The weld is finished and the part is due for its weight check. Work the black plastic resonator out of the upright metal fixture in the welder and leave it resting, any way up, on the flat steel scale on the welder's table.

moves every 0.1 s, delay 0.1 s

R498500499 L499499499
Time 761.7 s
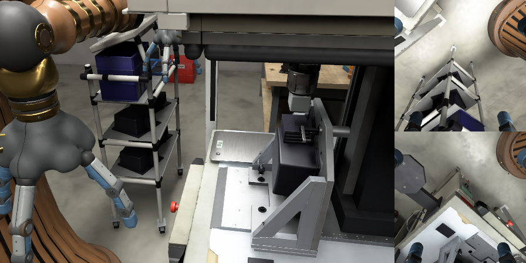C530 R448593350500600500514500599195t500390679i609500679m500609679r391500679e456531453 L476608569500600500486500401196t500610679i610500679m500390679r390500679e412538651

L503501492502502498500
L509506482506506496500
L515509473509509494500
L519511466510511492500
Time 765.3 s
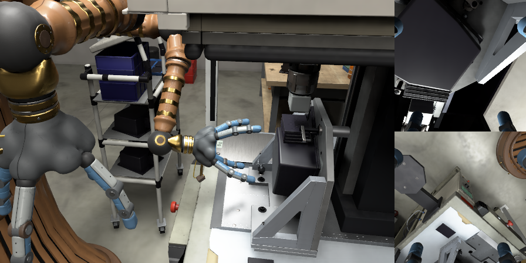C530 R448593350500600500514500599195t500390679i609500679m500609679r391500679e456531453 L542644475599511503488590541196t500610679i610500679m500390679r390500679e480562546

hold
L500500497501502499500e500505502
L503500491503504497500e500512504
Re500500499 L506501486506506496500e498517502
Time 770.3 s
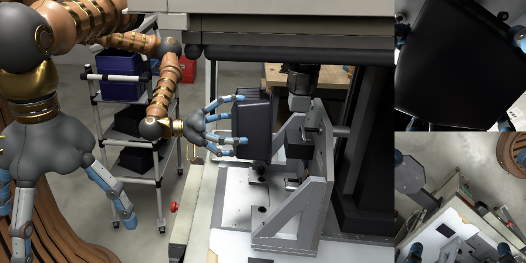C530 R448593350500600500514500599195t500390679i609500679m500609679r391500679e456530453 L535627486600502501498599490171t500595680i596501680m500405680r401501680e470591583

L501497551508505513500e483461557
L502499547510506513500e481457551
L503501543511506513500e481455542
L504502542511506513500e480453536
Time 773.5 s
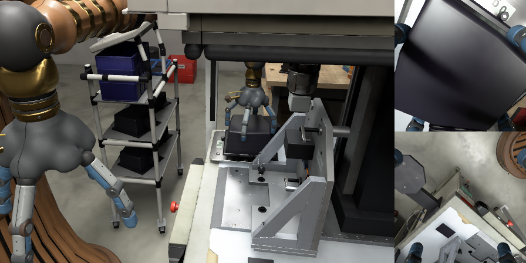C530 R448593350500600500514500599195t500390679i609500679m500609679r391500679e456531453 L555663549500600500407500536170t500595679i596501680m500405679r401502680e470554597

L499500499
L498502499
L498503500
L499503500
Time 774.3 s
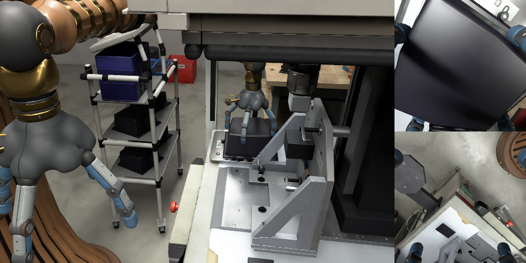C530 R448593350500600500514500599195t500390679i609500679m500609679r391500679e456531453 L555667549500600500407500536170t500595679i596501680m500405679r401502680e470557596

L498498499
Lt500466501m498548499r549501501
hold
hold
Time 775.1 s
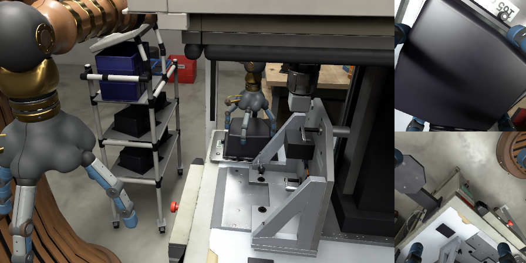C530 R448593350500600500514500599195t500390679i609500679m500609679r391500679e456531453 L555667548500600500407500536170t500595680i596501680m500405680r401502680e470557596

L499497500t500501500i500500501m500500501r500500501
Li501500500m500499500r499500500
Lt500501500i501500500m500498500r499500500
Lt500501500i501500500m500499500r499500500
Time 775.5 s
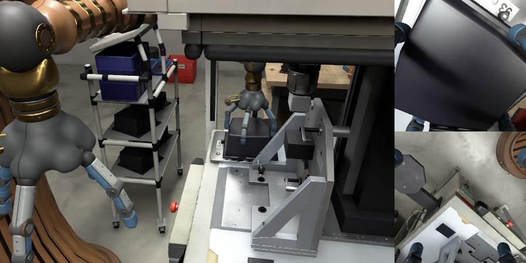C530 R448593350500600500514500599195t500390679i609500679m500609679r391500679e456531453 L555667549500600500407500536175t500597679i598501680m500403680r399502680e470557596

L498497499t500503500i502500500m500497500r497500500
L498493499t500508500i508499500m500493500r492499500
L498488500i507499500r494498500
L498481501i503499500m500495500r498498500
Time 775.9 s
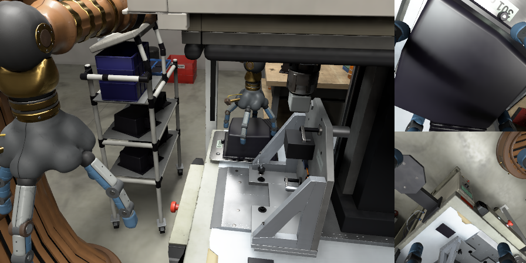C530 R448593350500600500514500599195t500390679i609500679m500609679r391500679e456531453 L555665549500600500407500536183t500602679i602501680m500399680r395502679e470556597

L496475501t500502500i501499500r501499500
L490470502t500504500i503500500m500495500r499500500e497482504
L482469503i504500499e493478510
L472468504e488476517
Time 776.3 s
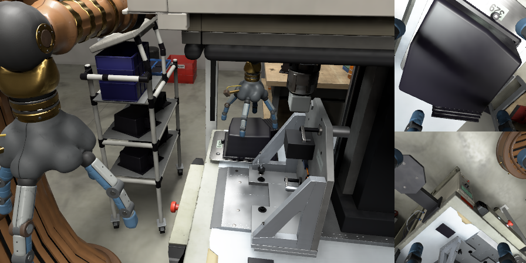C530 R448593350500600500514500599195t500390679i609500679m500609679r391500679e456531453 L554656549501600500407500536196t500608679i607500679m500393679r392500679e468549600

L463471504e484475521
L461476504e484477519
L464480503e486482515
L472486502e489488511
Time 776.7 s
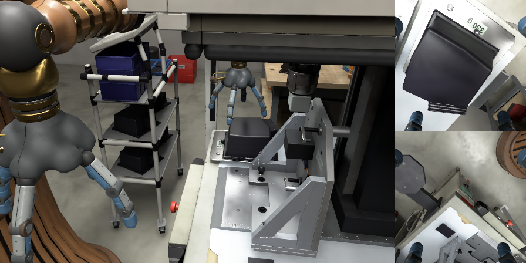C530 R448593350500600500514500599195t500390679i609500679m500609679r391500679e456531453 L539643552501600500407501536196t500610679i610500679m500390679r391500679e459536610

L480490501
L489494500
L496498499
hold
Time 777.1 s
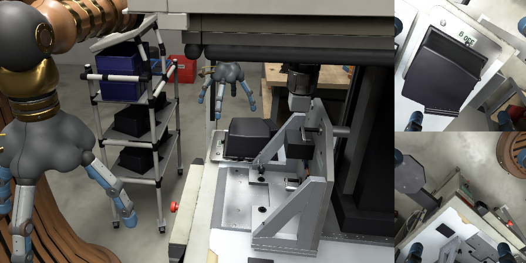C530 R448593350500600500514500599195t500390679i609500679m500609679r391500679e456531453 L531639552501600500407501536196t500610679i610500679m500390679r391500679e455531615

hold
hold
hold
L497498498
L497498497
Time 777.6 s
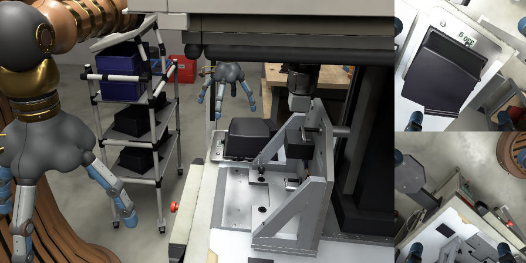C530 R448593350500600500514500599195t500390679i609500679m500609679r391500679e456531453 L531639553500600500407500536196t500610679i610500679m500390679r391500679e455531615

hold
hold
hold
hold
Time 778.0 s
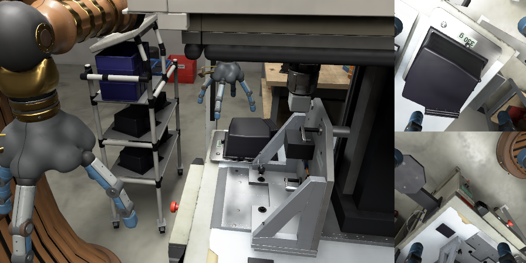C530 R448593350500600500514500599195t500390679i609500679m500609679r391500679e456531453 L530639552500600500407500536196t500610679i610500679m500390679r391500679e455531615

hold
hold
hold
hold
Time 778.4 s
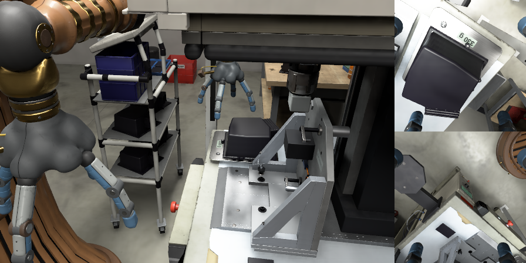C530 R448593350500600500514500599195t500390679i609500679m500609679r391500679e456531453 L530639552500600500407500536196t500610679i610500679m500390679r391500679e455531615

hold
hold
hold
hold
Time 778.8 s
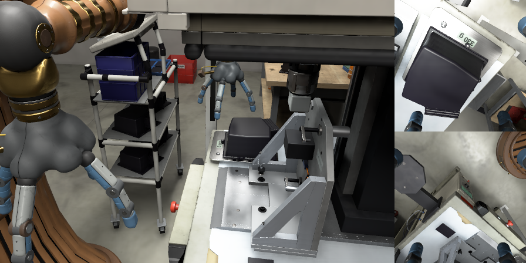C530 R448593350500600500514500599195t500390679i609500679m500609679r391500679e456531453 L530639552500600500407500536196t500610679i610500679m500390679r391500679e455531615

done
